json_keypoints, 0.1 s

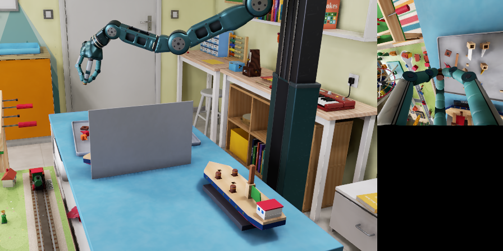R 747 -163 224, 26 1 -97, -84 49 -22, 11, tips 0 -14 152, 12 7 152, -13 7 152. Base. Camera 690 1545 624, -21 -92 -34, -98 21 3
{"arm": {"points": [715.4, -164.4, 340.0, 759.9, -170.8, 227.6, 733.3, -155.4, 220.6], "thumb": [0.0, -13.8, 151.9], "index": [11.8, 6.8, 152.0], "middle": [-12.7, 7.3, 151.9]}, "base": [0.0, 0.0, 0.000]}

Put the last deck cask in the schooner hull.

{"arm": {"points": [707.8, -125.3, 350.9, 757.5, -109.4, 242.3, 741.9, -97.4, 238.8], "thumb": [0.0, -4.7, 147.2], "index": [-1.3, 1.8, 145.1], "middle": [0.9, -1.4, 144.1]}}
